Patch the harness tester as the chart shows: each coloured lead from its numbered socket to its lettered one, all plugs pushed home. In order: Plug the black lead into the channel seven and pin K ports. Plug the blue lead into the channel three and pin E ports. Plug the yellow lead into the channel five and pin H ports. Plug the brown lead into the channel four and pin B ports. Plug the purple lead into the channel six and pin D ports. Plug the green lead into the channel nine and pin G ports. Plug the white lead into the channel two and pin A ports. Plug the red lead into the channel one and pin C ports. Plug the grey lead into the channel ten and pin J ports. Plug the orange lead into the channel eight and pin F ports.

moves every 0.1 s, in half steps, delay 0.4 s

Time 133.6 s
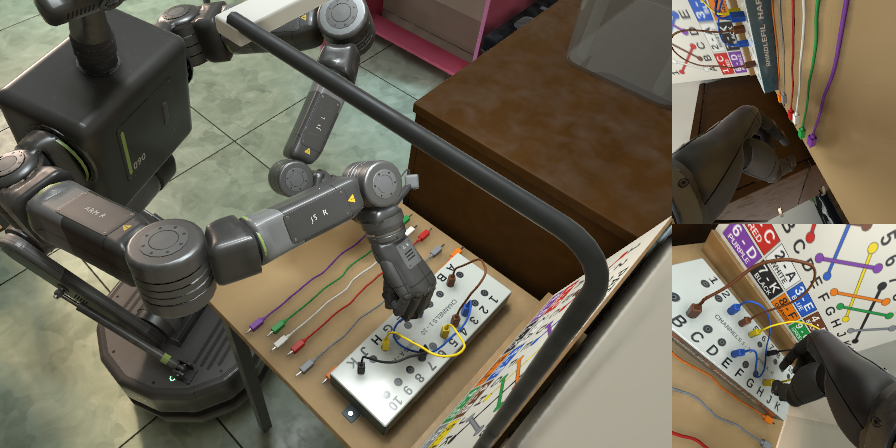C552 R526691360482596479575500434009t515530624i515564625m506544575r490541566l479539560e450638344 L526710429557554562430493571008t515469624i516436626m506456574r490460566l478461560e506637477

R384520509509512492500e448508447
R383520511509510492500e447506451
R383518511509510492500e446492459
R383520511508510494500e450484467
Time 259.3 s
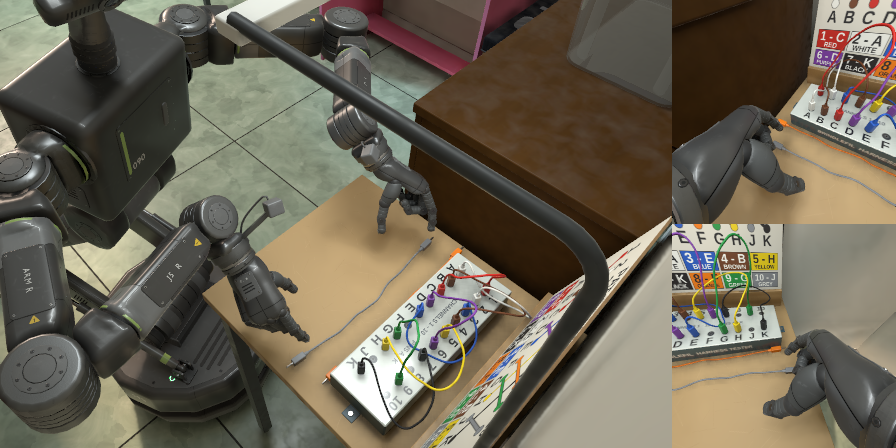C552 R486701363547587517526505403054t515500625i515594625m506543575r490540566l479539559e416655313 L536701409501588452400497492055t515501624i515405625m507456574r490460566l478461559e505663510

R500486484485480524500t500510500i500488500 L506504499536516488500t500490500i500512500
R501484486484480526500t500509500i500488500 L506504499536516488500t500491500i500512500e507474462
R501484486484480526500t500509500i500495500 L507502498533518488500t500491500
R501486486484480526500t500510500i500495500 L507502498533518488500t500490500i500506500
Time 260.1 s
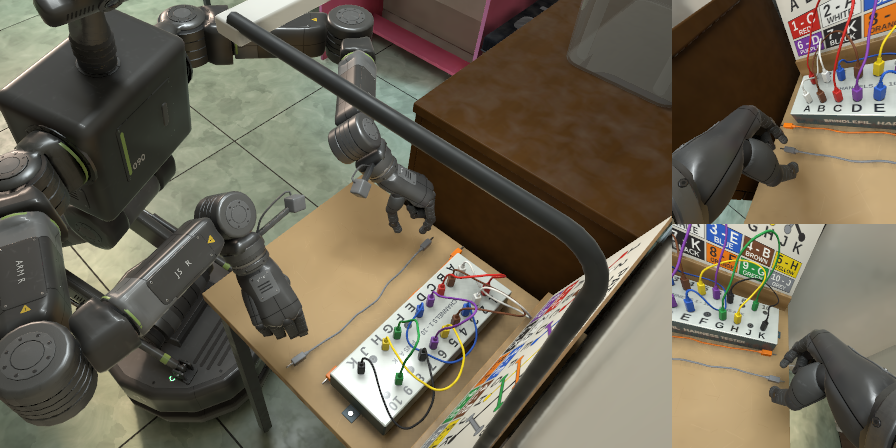C552 R485698357516598508547500412018t515522625i515567626m506543574r490540566l479539559e417647313 L539704410507599489401509513017t515477625i515433626m507456574r490460566l478461559e508656498

Rt500497501i499506502m500500502r500500501l501500501 L504506498533516488500t501489497i501508497m500500497r500499498l500499498
R499496502500500500500t500498501i499504501m500500501 L506506499536516488500t500501500i500498500m500500501r500500501l500500501e497482462
Rt499497501 L506506499536518488500t500497500i500502500m501500500r500500499l500500499
L504506501534518489500t499507502i498491503m500500502r500500502l500500502
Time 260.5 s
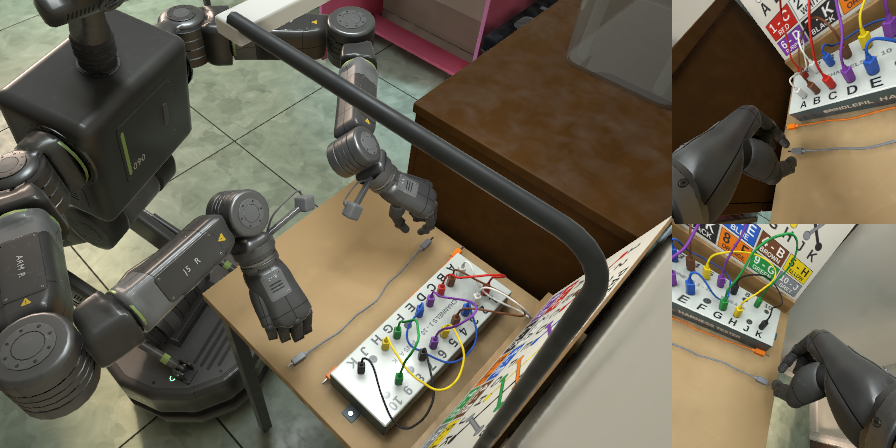C552 R485696354501600501557500418004t516531623i517557623m506543573r490540565l478539558e418645314 L540705410515598512404511527006t516470623i516441624m506456573r490460565l479461559e508653491

L503506500534518489500t500498500i500501500r500500499l500499500
R499498502 L504506501533516488500t499504501i499495501r500500501l500500501
L504508501533516488500
L504508501534516489500t500503501e494492467
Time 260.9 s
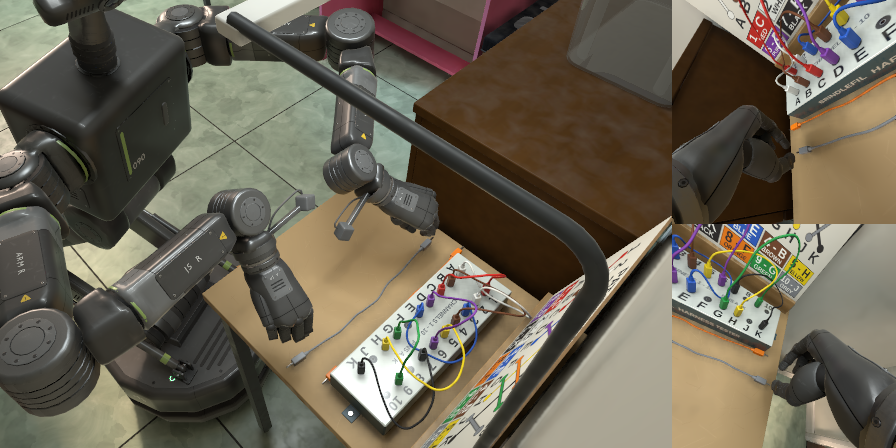C552 R485696354500600500557500418008t515530624i516563625m506544574r490540566l479539559e419643315 L542706411526591533410510541002t516466623i516442624m506457573r490460565l479461559e508649483

L504506501534518489500e494490467
L504508501534518489500
L504508501532518490500
L503506503526514490500
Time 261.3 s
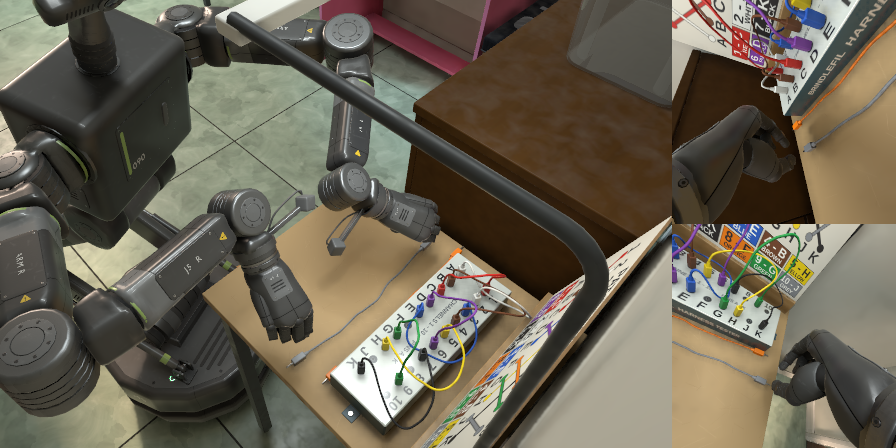C552 R485696353500600500557500418008t515530625i515563625m506544575r490540566l479539559e419643315 L544708411537578550416505554006t515468624i515438625m506456574r490460566l479461559e507649477

L502504504519510492500
L500502503
L500500503503502500500
hold
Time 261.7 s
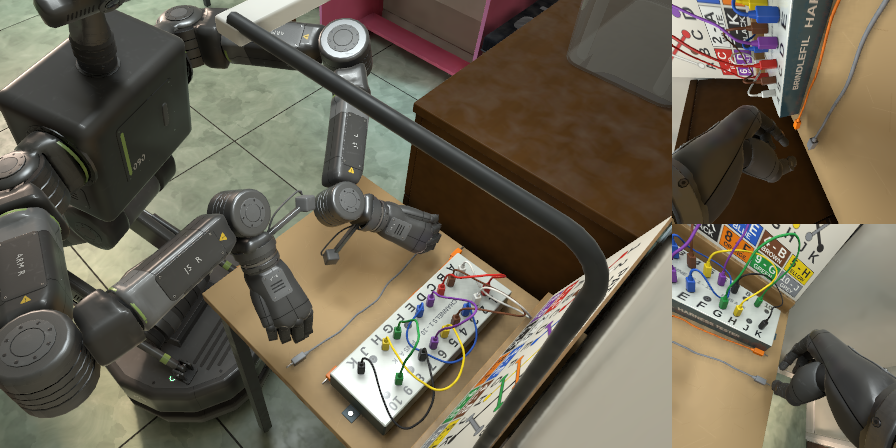C552 R485696353500600500557500418008t515530625i515563625m506544575r490540566l479539559e419643315 L545709411549561562423497564008t515470624i515437625m506456574r490460566l479461560e506647470

hold
hold
L497524500
L496548502500502500500
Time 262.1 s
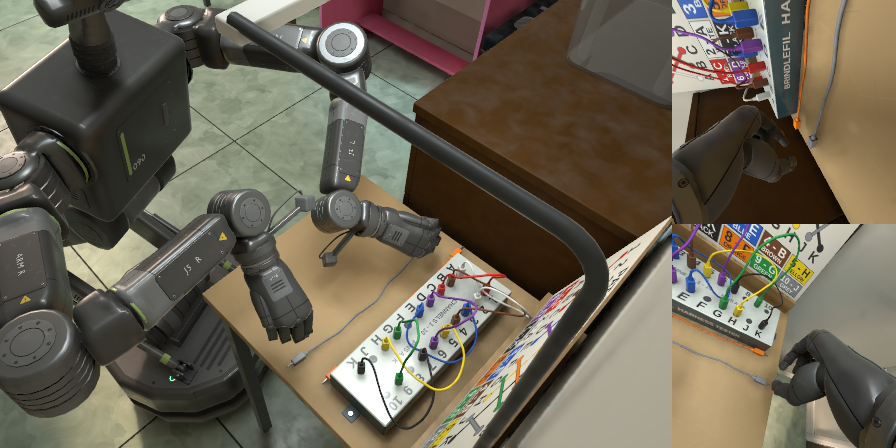C552 R485696353500600500557500418008t515530625i515563625m506544575r490540566l479539559e419643315 L546709411554554565426493567008t515470624i515437625m506456574r490460566l479461560e505647469

L496550502e497528487
L497530503500500500500
L496516505500494500500
L491510508500490500500
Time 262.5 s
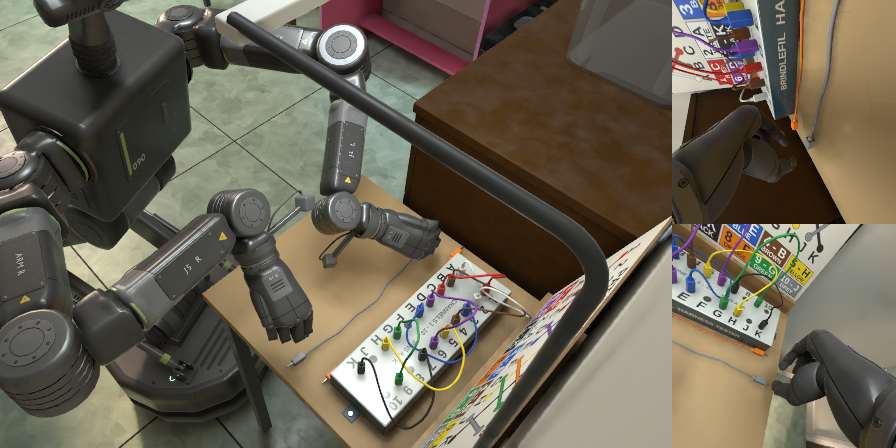C552 R485696353500600500557500418008t515530625i515563625m506544575r490540566l479539559e419643315 L546713411554554565427493567008t515470624i515437625m506456574r490460566l479461560e505648468

L491506508500488500500
L495504506500488500500
L496502505500490500500
L497500503
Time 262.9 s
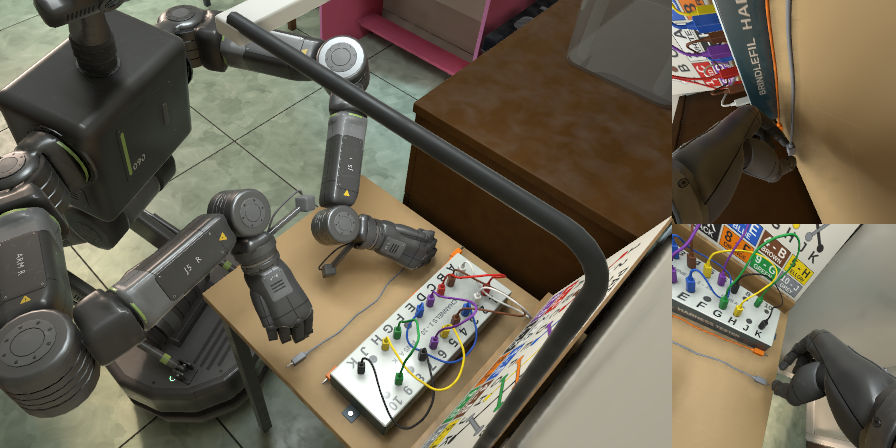C552 R485696353500600500557500418008t515530625i515563625m506544575r490540566l479539559e419643315 L545719412553553566425493566008t515470624i515437625m506456574r490460566l479461560e505653467

hold
hold
Lt500494500i501504500
L500500503500498500500
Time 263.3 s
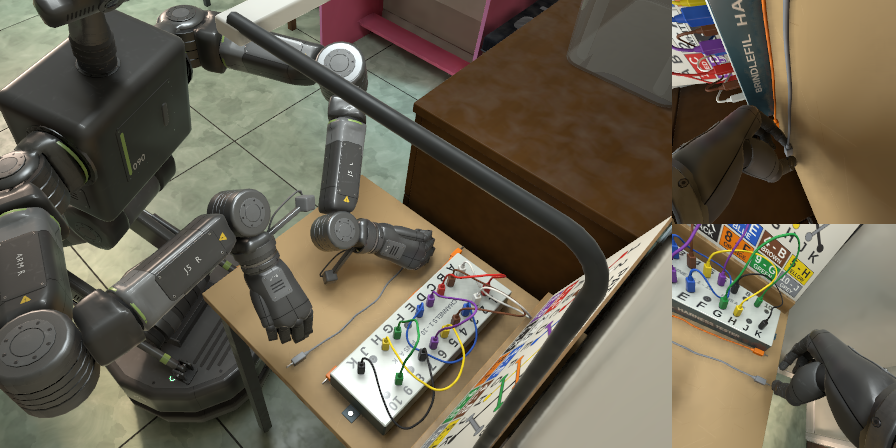C552 R485696353500600500557500418008t515530625i515563625m506544575r490540566l479539559e419643315 L544720413548553570421493560008t515470624i515436625m506456574r490460566l479461560e504655464

Lt500494500i501505500
Lt500495500i501506500
Lt500495500
Lt500496498i501506498
Lt501489495i502513495m500500498r500500498l500500498
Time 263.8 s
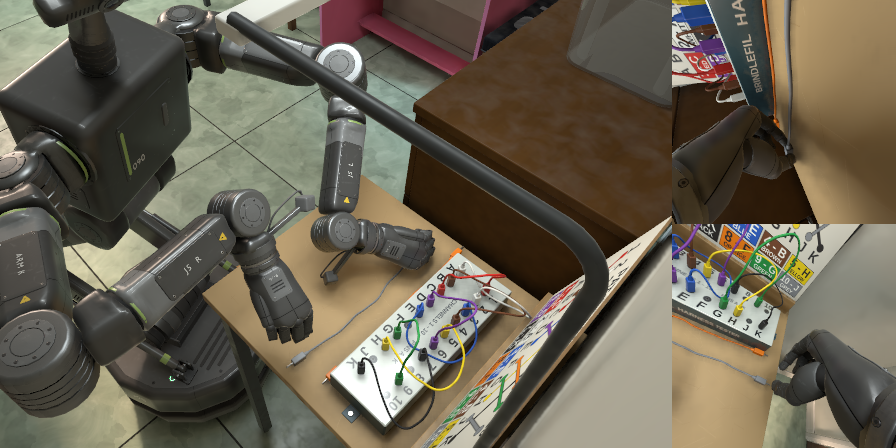C552 R485696353500600500557500418008t515530625i515563625m506544575r490540566l479539559e419643315 L544720413548553570420493560002t515465625i515438626m506456574r490460566l479461560e504655464

L499500504499500502500t502482492i503520492m500500497r500500497l501500497
L496490505493502505500t502481493m500500497
L493480502487502510500i503520492m500500497r500500497l501499497
L493466502479498514500t502485495i503517494m500500497r500500497
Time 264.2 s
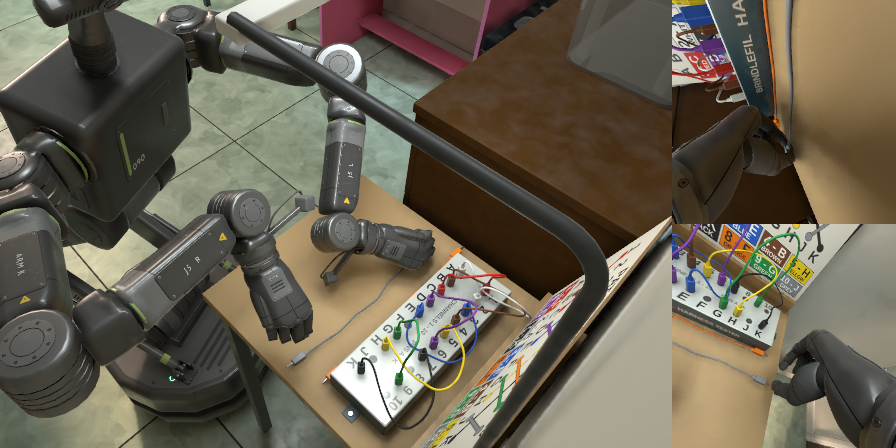C552 R485696353500600500557500418008t515530625i515563625m506544575r490540566l479539559e419643315 L544720413548553570420493560000t515463625i515439626m506456574r490460566l479461559e504655464

L492460501472496519500t501491497i502511496m500500497l500500498
L493464499468492518500t501493497i502509497m500500497r500500497l500500498e510480542
L491474498466490516500m500500497l500500498e507488539
L491482498466488513500t501491497i501508497m500500497r500499497l500499498e507498536
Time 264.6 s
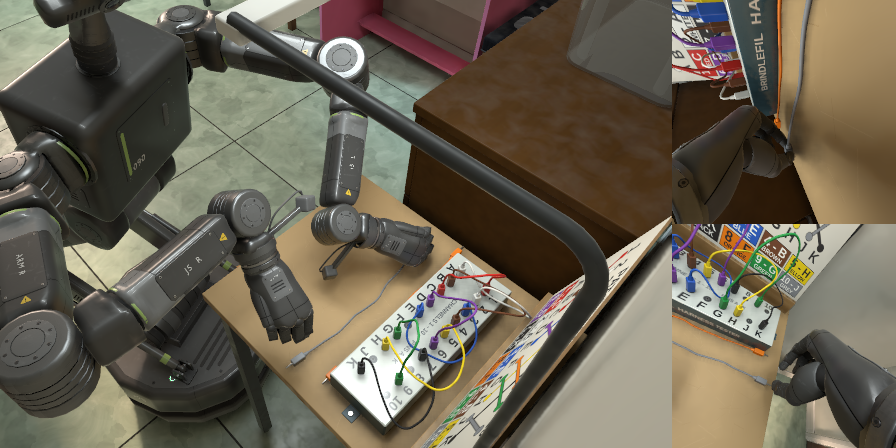C552 R485696353500600500557500418008t515530625i515563625m506544575r490540566l479539559e419643315 L543718413546559566421493561000t515462624i515441625m506456570r490460562l479460556e505654467

L491484498466488513500m500500497l500499498e507504539
L490488500466488513500e505508538
L493486499466488513500m500499498r500499499l500499499e504506539
L492486501466488513500
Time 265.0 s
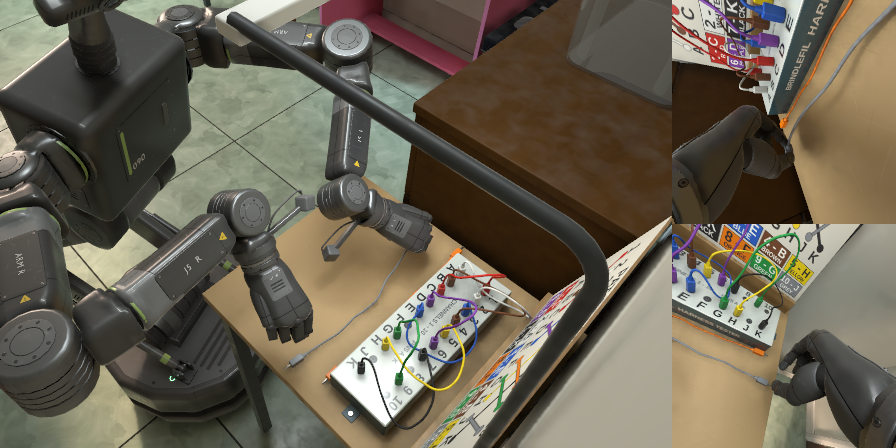C552 R485696353500600500557500418008t515530625i515563625m506544575r490540566l479539559e418643315 L541713412534578553418497557000t515463624i516441625m507456566r490460559l479460553e507650475

L490488500466488513500
L491486498466490513500r499499499
R499498502499500502500 L491486498466488513500
R500500503495500506500 L492488501466488513500
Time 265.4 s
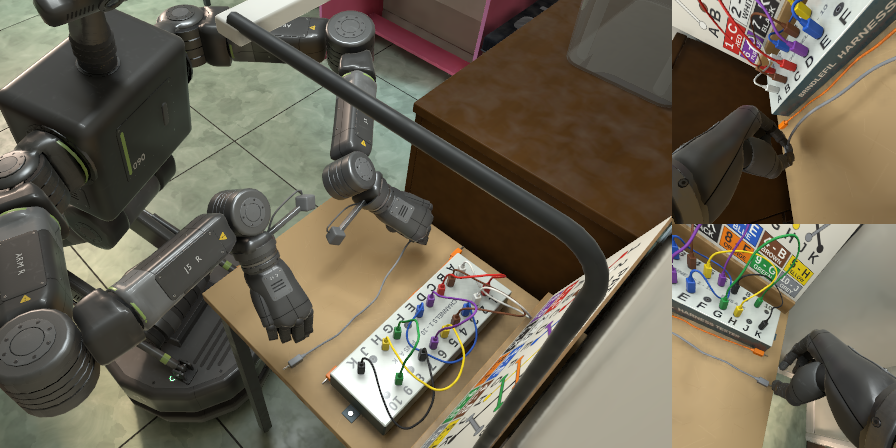C552 R485696353500600500557500418008t515530625i515563625m506544575r490540566l479539559e418643315 L539711410522591534413502550000t515463624i516440625m507455564r490459557l478459551e508651483

R503506503491498514500 L492490501466488513500
R505510504484498523500 L492488501466488513500
R505516504480496530500e553480536 L490490500466488513500e495514537
R506518505478496534500e559462545 L490490500466488513500e494514539
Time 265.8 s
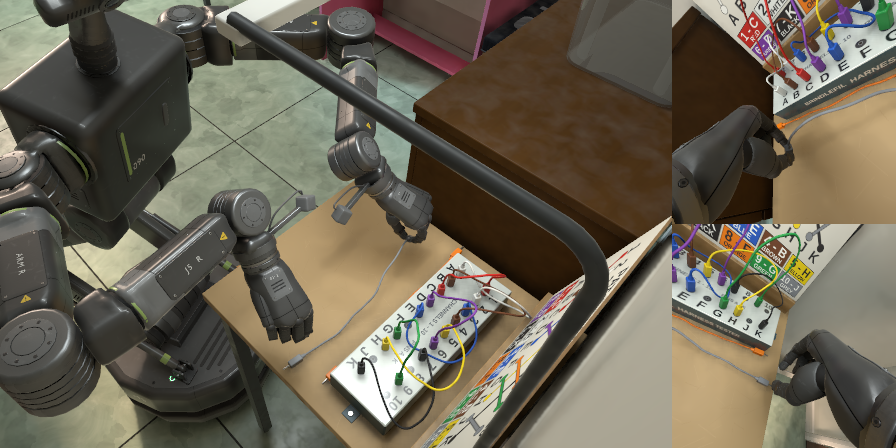C552 R485696353499600499557500418008t515530625i515563625m506544575r490540566l479539559e419643315 L537709409511599513409505542000t515463624i516440625m507455563r490458556l478458551e508654492

R505516504478496534500e558452552 L490490500467490512500e493518538
R505516504478496534500e559452558 L490490500467490512500e491522536
R505518504478496534500e556456564 L490490500466488513500e491524536
R506518502478498531500e557470567 L491490498466488513500e489524535
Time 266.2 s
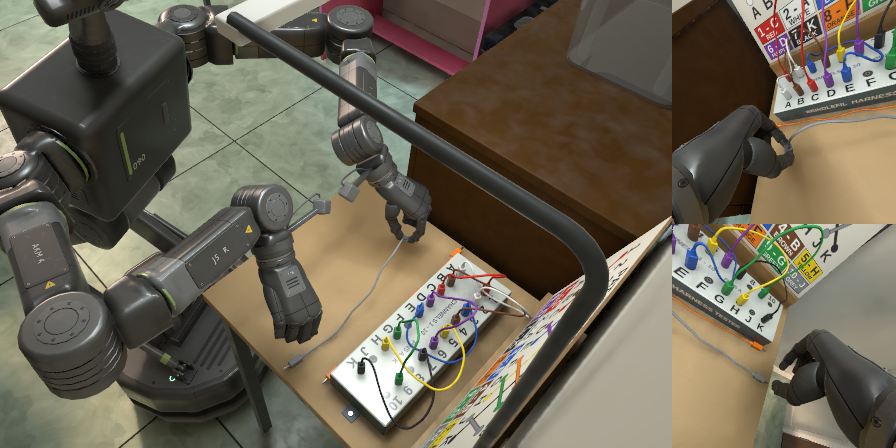C552 R486699353482598488559501419008t515530625i515563625m506544575r490540566l479539559e426641319 L535707408501599489406505532000t515463624i516440625m507455563r490458556l478458551e508657500

R506518502478498531500e552492560 L490492497467488512500
R506518502478496534500e550512556 L491492498471490510500
R503522503479496535500e548524555 L491494498479494506500t502492498r500499500
R503522503478496534500 L496496499489498504500
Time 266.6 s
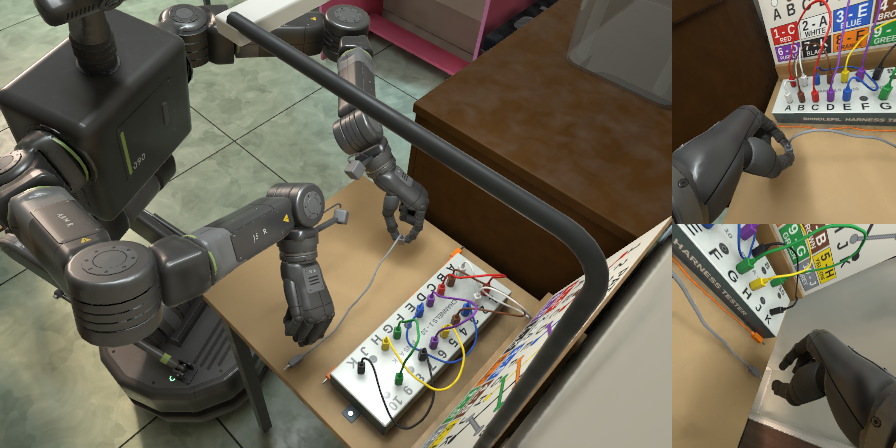C552 R486703353460587473560503420008t515530625i515563625m506544575r490540566l479539559e438632331 L533705407494594465403503524000t515463624i516440625m507455563r490458556l478458551e506661508

R503520500478496531500 L496496499
R502518501481496526500
R500512500488498518500
R498506499494498511500
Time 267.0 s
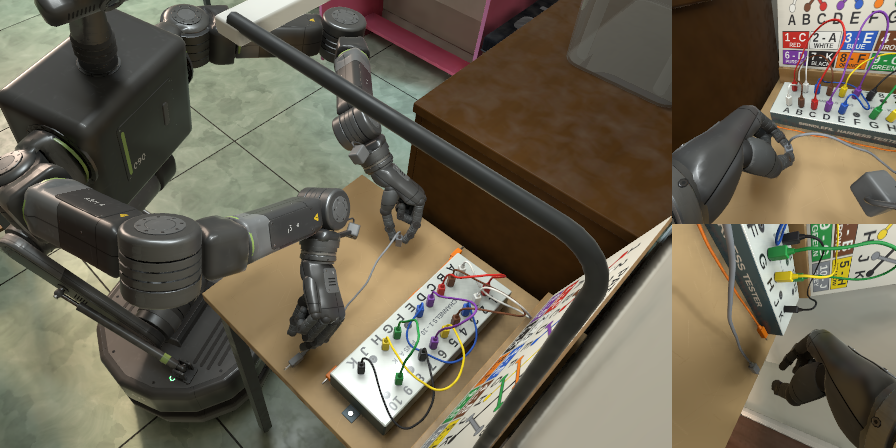C552 R487706353441570460561505421008t515530625i515563625m506544575r490540566l479539559e448632343 L532704405491586449402500518000t515463624i516440625m507455563r490457556l478458551e504666513

hold
R497498500500500500500
hold
hold
